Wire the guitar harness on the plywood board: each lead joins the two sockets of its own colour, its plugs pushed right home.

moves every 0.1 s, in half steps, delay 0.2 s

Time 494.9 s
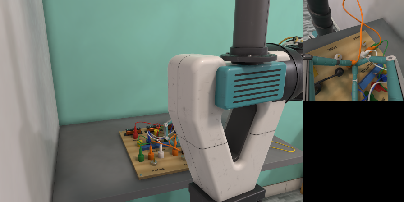C518 R520621459457577453426500567004t500489664i506506666m497506666e630526467

hold
hold
hold
hold
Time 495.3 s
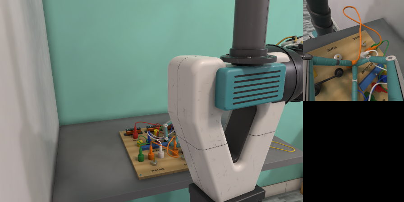C518 R520621459457577453426500567004t500489664i506505666m497506666e630526467

Ri483489487
hold
hold
hold
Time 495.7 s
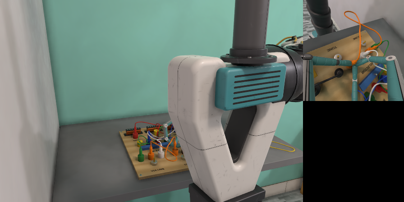C518 R520621459457577453426500567004t500489664i506505666m497506666e630526467

hold
hold
R499498497
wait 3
R499498497
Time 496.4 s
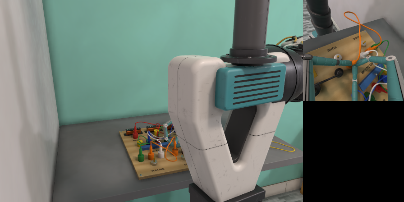C518 R520621459457577453426500567004t500489664i506506666m497506666e630526467

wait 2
Ri484489487
Rt500508497i488492491m508492493
R500502496503500497500t500502499i497497498m502498498
R500502494506500496500t500499500i501500500m498500500
R500502494509502493500t500498500i502501500m497501500
R500500494512502487500t500498500i503501500m497501500
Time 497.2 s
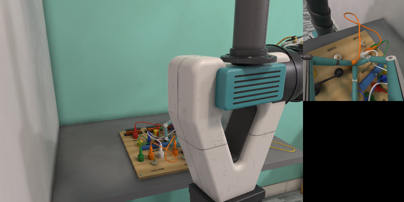C518 R520621459457577453426500567005t500489664i506506667m497506666e630526467

R500494494521506480500i502500500
R500488494528508473500t500499500i501500500
R500484494534510469500i499499500
R500484494535512467500t500501500
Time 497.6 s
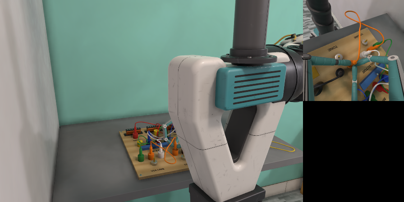C518 R520622459462583459427500568010t500486664i509507667m494507666e629524468

R500484496535514467500t500502500i498499500m501500500e452456517
R500482496533516466500t500503500e442454520
R499480497531518465500m502500500e431452522
R500482496529518466500t500503500i499499499m501500500e423458521
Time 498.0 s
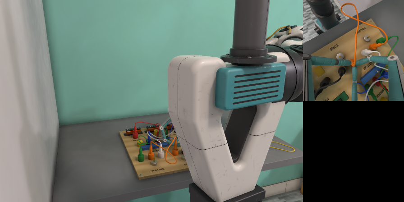C518 R521621459475593475431500572010t500487664i508507667m493508666e623516470

R499484497524516473500e431466515
R499486497517512479500
R501490498510508487500t500501499i499499499
hold
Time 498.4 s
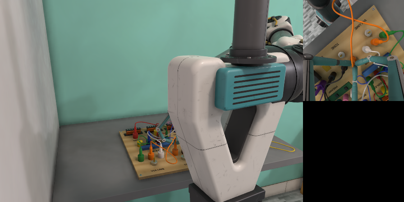C518 R523618460494600496439500579007t500490664i508507667m495508666e610509474

Rt500499500i500501500
Ri501501500
hold
Rt500496504i502498501m497497501
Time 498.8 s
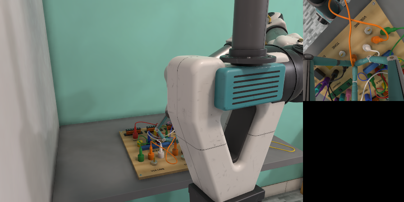C518 R523617461500600500442500581006t500490663i507506666m495508666e605507475

Rt500501504i498496501m501494501
R499496497
Rt500505500i501500500m504497500
R499498497t500504497i495498497m505497496
R499500497t500506496i493497496m507496495
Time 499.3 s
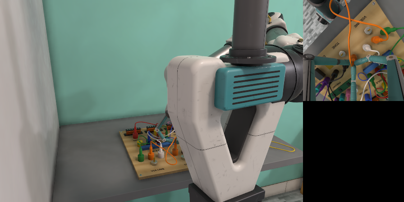C518 R523617461500600500442500581005t500489668i508504667m493504668e605506475

R499502497i492496496
R499502497t500506497i491495496m508495495
hold
Rt500507496i490495495m509495494
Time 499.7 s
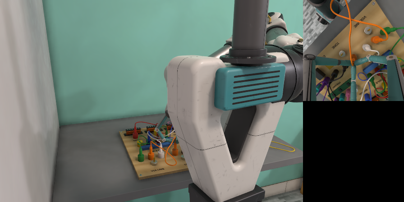C518 R523617461500600500442500581004t500491667i508504667m494503667e605507475

Ri489494495m510494494
Rt500508495i488494494
Rm511494493
Rt500509494i487493493m512493492
R503506497i486493493m513493492
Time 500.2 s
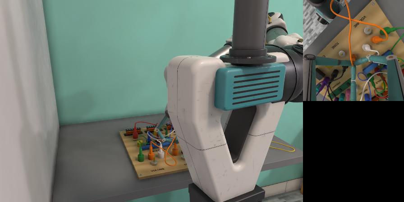C518 R523617461500600500442500581003t500491667i508504667m494503667e605507475

R503510497t500510494i485492492m513492491
R505514498
R503518497t500511494i484491491m515491490
R503522497
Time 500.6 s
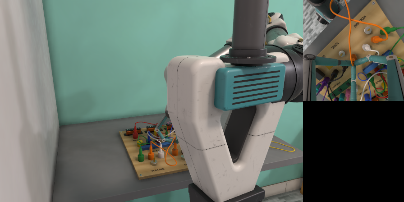C518 R523618461500600500442500581003t500492666i508504666m494503667e606507475

R503524497t500512493i483490490m516490489
R504522495
R502522494t500512493i481489489m517489488
hold
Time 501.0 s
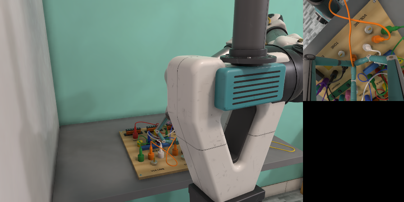C518 R523619461500600500442500581003t500493665i508505666m494504667e606508475

Rt500513493i480488489m519488488
hold
Rt500514492i479488488m520488487
hold
Rt500515491i478487487m521487485
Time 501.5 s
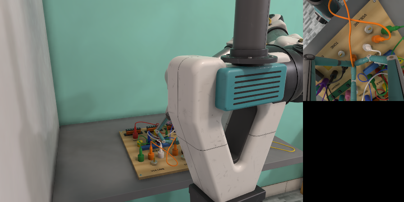C518 R523619461499600500442499581003t500493664i508505665m494504666e606508475

R502512494t500511495i483489491m518489489
R502502494t500501500i494495498m506496496
R502496494t500491504i506502502m493503500
R500490494t500488505i510505504m489506502
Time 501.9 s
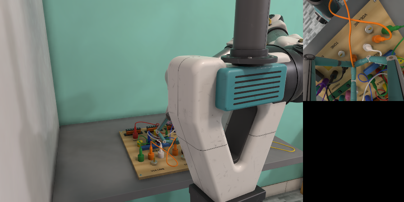C518 R524620461499600500442499581001t500494662i506505664m494504666e606509475

R500478494t500488505i512505504m487507502
R500464496t500494502i511504504m494504502
R503438499502496501500t500499500i506502501m499501500e521466485
R514410503500488500500i499500500e538450474
